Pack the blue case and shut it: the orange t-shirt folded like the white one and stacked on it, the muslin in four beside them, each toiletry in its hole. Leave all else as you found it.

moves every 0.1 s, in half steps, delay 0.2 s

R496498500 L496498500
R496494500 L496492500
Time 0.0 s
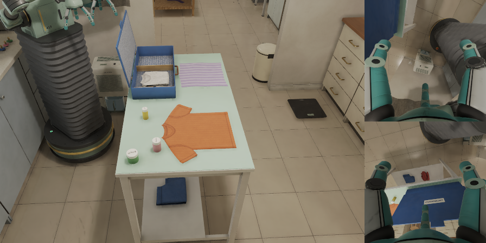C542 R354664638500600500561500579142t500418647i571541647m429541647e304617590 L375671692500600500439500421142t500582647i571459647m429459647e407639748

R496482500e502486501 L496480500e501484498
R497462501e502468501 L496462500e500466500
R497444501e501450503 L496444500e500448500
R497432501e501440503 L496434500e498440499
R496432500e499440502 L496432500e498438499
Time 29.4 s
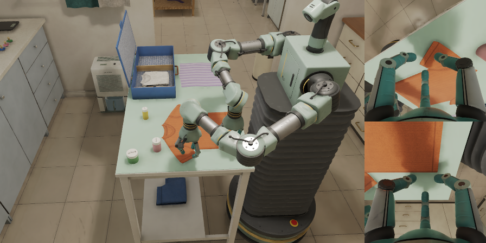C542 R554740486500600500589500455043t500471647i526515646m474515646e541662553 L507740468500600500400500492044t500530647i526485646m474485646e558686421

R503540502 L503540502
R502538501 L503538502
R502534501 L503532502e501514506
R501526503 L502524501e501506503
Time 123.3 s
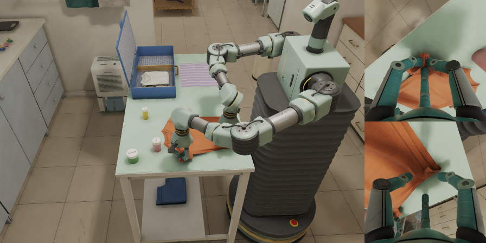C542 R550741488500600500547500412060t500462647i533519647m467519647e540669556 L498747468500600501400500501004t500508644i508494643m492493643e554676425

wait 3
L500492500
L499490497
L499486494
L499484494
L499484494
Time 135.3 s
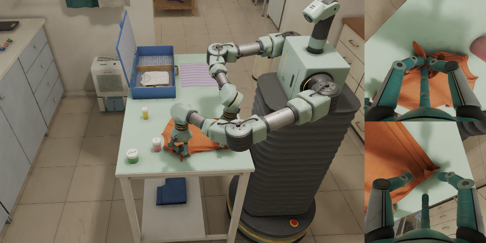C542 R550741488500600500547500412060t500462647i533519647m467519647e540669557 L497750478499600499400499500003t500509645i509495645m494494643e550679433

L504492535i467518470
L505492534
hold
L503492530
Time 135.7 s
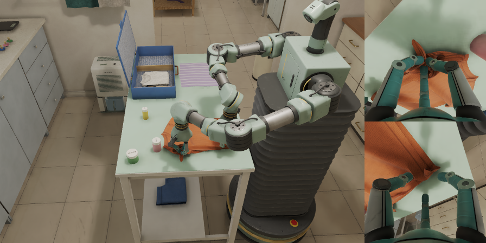C542 R550741488500600500547500412060t500462647i533519647m467519647e540669557 L497750479499600499400499500003t500509645i512496645m496494642e550679434

Lm524518476
hold
L504492528
hold
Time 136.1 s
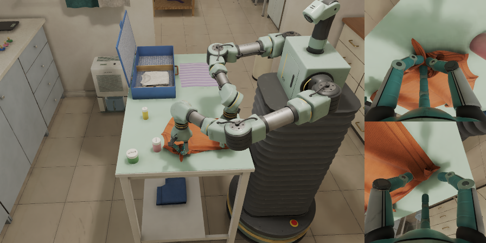C542 R550741488500600500547500412060t500462647i533519647m467519647e540669557 L497750479500600499400500500003t500509645i512496645m497494642e550679435

hold
L504490519
L504490509
L502488497
L501488487
L503488480
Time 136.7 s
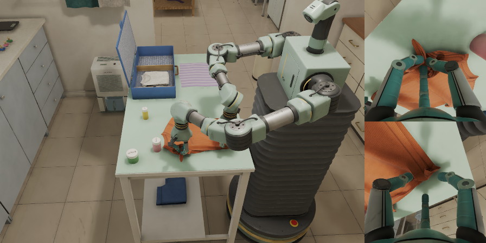C542 R549741488500600500547500412060t500462647i533519647m467519647e540669557 L497749479500600499400500500003t500508645i512496645m497494642e550679434

L502488478
hold
hold
L502496497m524519476
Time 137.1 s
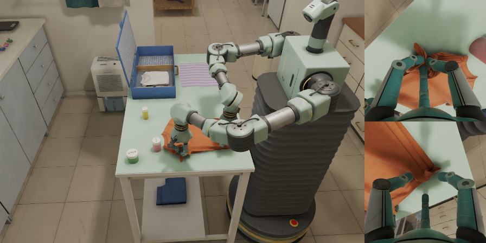C542 R549741489500600500547500412060t500462647i533519647m467519647e540669557 L497748476499600500400499501002t500508645i511496645m497493642e551678431

hold
hold
hold
hold
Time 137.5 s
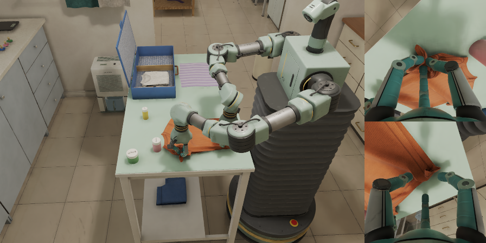C542 R550741488500600500547500412060t500462647i533519647m467519647e540669557 L497748475499600501400499501002t500508645i511496645m497493642e551678430

hold
L502508501500498500500t500477483i469516474m521517480
L502508501500494500500t500493493i484507488m506508493
L502506501500492500500t500512500i505495499m486497503
L501498503498490499500t500519502i513490502m479492505
L502496501498488499500t500520503i515488503m477491506
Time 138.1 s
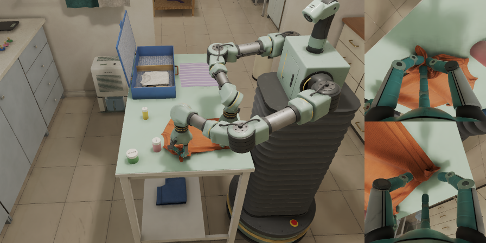C542 R550741488500600500547500412060t500462647i533519647m467519647e540669556 L497749474500600501400500500003t500509645i511496645m497494642e552679430

L503496502498488499500t500511501i511492502m482492503
L503496502500486500500t500502500i504497500m493497501
L504498500500486500500m501500500
L503498499500486500500i499501500
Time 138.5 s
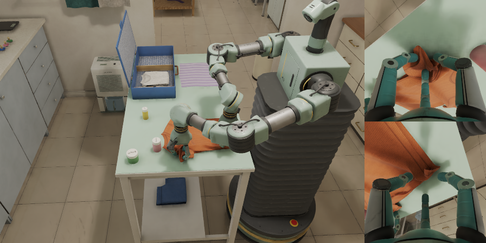C542 R550741488500600500547500412060t500462647i533519647m467519647e540669556 L497749474500600500400500494042t500529647i524486647m475486647e551679430

L503498499500486500500
L501496498500484500500
L502496497500482500500m501501500
L503498495498480499500
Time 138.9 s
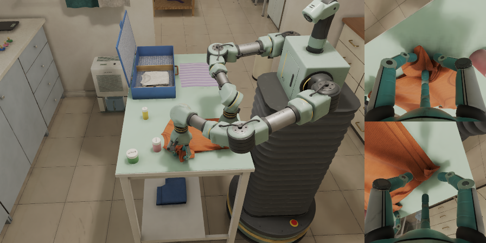C542 R550741488500600500547500412060t500462647i533519647m467519647e540669556 L497749474500600500401500487041t500528646i524486646m475485647e552679430

L503498492498480499500
L502498489499480502500
L503498488499480502500
L503498488499480502500
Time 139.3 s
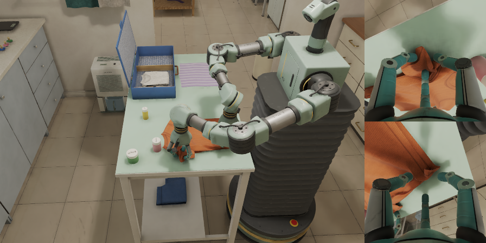C542 R550741488500600500547500412060t500462647i533519647m467519647e540669556 L497749473501600500403501476040t500528646i524486646m476486647e552680430

L501498487500482500500
L501498487500484500500
L500498488500486500500
L503498492500490500500
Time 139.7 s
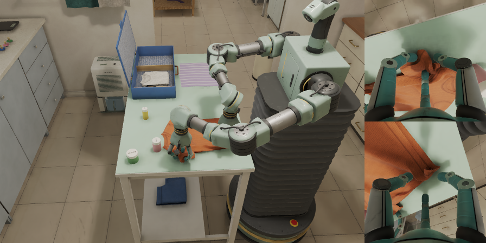C542 R550741488500600500547500412060t500462647i533519647m467519647e540669556 L497750471500600500406500465040t500528646i524486646m476486647e553680428

L502498497
hold
hold
hold
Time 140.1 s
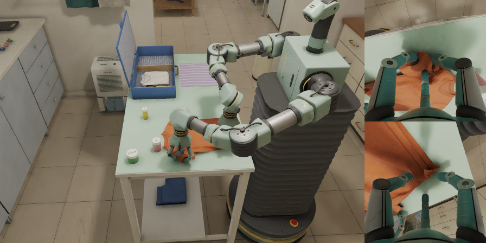C542 R550741488500600500547500412060t500462647i533519647m467519647e540669556 L497750469500600500409500459040t500528646i524486646m476486647e553681427

Lt500496500i497502500m504503500
Li496502500
Lt500496500i496502500m505503500
Lt500496500i496502500m505503500
Lt500496500i496502500m505503500
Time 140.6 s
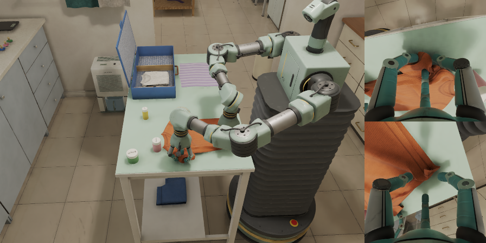C542 R550741488500600500547500412060t500462647i533519647m467519647e540669556 L497750469500600500409500459033t500525646i521488646m479488647e553681427

Lt500496500i496502500m505503499
Lt500496500i496502500m505503499
Lt500496500i496502500m505503500
Lt500496500i496503500
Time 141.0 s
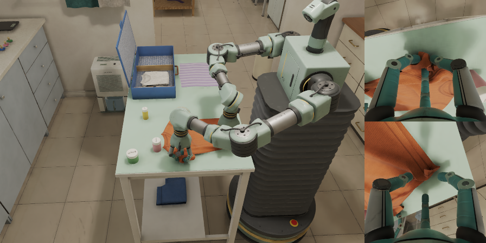C542 R550741488500600500547500412060t500462647i533519647m467519647e540669556 L497750469500600500409500459023t500520646i517490646m484491647e553681427

Lt500496500i496503500m504503500
Lt500496500i496503500m505503500
Lt500495500i495503500m505503500
Lt500495500i495503499m505503499
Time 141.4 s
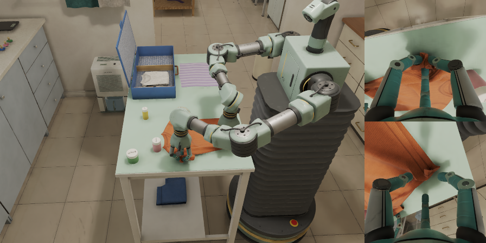C542 R550741488500600500547500412060t500462647i533519647m467519647e540669556 L497750469500600500409500459013t500515646i513493647m489493647e553681427

Lt500495500i494503499m506504499
Lt500495500i494503499m506504499
Lt500494499m505503498
Lt500493499i493504499m503502498
